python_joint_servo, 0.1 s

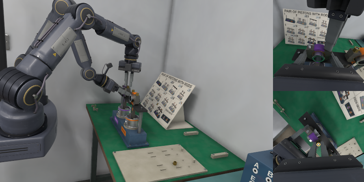R joints -45 56 -28 60 5 77 150, 533 54 243, 0 0 -100, 82 -57 0, 14. L joints -48 44 -31 128 26 -45 -7, 528 83 195, 91 -3 -42, -3 -100 0, 74. Torso joints 551. Base. Camera 152 -910 484, 39 88 -25, 92 -38 10
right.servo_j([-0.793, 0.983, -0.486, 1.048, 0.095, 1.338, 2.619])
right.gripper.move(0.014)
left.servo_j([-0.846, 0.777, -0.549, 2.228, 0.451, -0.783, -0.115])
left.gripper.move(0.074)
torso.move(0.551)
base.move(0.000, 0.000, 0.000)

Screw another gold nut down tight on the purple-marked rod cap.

right.servo_j([-0.803, 0.986, -0.503, 1.053, 0.102, 1.332, 2.676])
right.gripper.move(0.000)
left.servo_j([-0.849, 0.780, -0.550, 2.227, 0.458, -0.783, -0.116])
left.gripper.move(0.064)
